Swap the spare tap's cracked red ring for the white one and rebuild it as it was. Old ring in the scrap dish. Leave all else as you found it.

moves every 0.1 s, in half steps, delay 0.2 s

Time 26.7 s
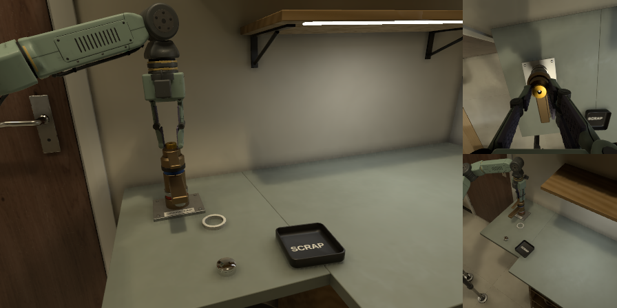C518 R464541409500600500600500501030e395506356

R500500500500626500500e500500500
R500500500500628500500e500494497
R500500500500628500500
R500500500500628500500e501496498
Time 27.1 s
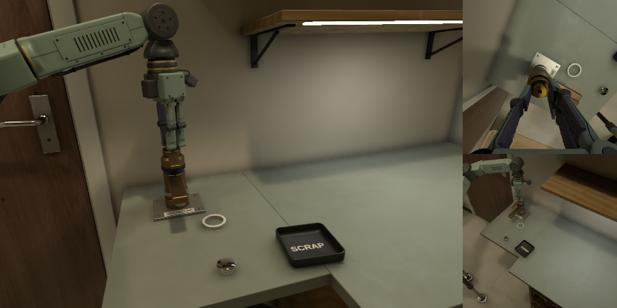C518 R464541409500600500562500422030e395506356

R500502500500628500500e501496498
R500500500500628500500
R500500500500628500500e500498500
R500500500500626500500
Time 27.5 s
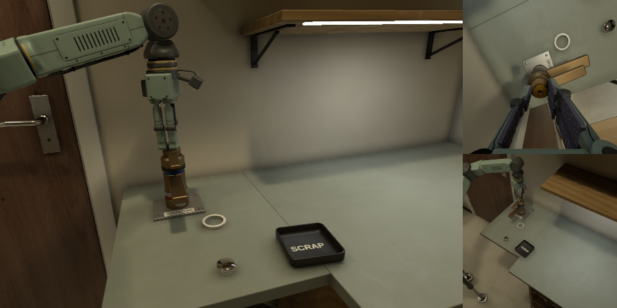C518 R463541409500600500477500403030e395505356

R500498500502628501500e500498500
R501500498500628500500e501494498
R500500500499624502500
R500500500500612500500e502500501
